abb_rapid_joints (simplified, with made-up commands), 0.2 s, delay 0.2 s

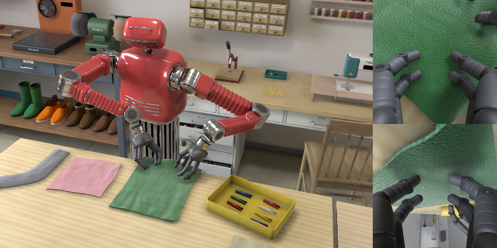R joints 99 -3 -109 106 53 -45 -28, 384 241 28, 25 58 -78, -92 39 0, 43, tips 18 -30 147, 18 29 147, -18 29 146, -18 -29 147. L joints -37 59 41 131 87 -69 60, 360 379 28, 41 -43 -81, -73 -68 -1, 44, tips 18 30 147, 18 -30 147, -18 -30 146, -18 32 146. Torso joints 398. Camera 1613 1100 1074, -76 -43 -49, -50 87 2
T_ROB_R: MoveAbsJ [99.0,-2.6,-109.1,106.3,52.8,-45.0,-28.1], v10, fine, tool0;
T_ROB_R: g_MoveTo 42.7;
T_ROB_R: Set_thumb [18.4,-29.7,146.7];
T_ROB_R: Set_index [18.4,29.0,146.8];
T_ROB_R: Set_middle [-18.4,29.4,146.5];
T_ROB_R: Set_ring [-18.4,-29.4,146.9];
T_ROB_L: MoveAbsJ [-36.7,59.0,40.6,131.2,86.7,-69.3,59.9], v10, fine, tool0;
T_ROB_L: g_MoveTo 44.4;
T_ROB_L: Set_thumb [18.5,30.3,146.9];
T_ROB_L: Set_index [18.4,-30.2,146.5];
T_ROB_L: Set_middle [-18.4,-30.1,146.2];
T_ROB_L: Set_ring [-18.4,31.9,146.5];
Set_torso [398.4];

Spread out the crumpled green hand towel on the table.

T_ROB_R: MoveAbsJ [99.0,-1.7,-109.1,109.3,52.1,-45.5,-27.6], v60, fine, tool0;
T_ROB_R: g_MoveTo 43.4;
T_ROB_R: Set_thumb [18.4,-28.8,145.9];
T_ROB_R: Set_index [18.4,31.0,146.8];
T_ROB_R: Set_middle [-18.4,29.3,146.5];
T_ROB_R: Set_ring [-18.4,-29.5,146.8];
T_ROB_L: MoveAbsJ [-39.3,54.9,43.2,135.6,84.4,-70.6,61.9], v100, fine, tool0;
T_ROB_L: g_MoveTo 44.3;
T_ROB_L: Set_thumb [18.5,29.9,146.8];
T_ROB_L: Set_index [18.4,-30.0,146.5];
T_ROB_L: Set_middle [-18.4,-30.2,147.2];
T_ROB_L: Set_ring [-18.4,34.9,147.5];
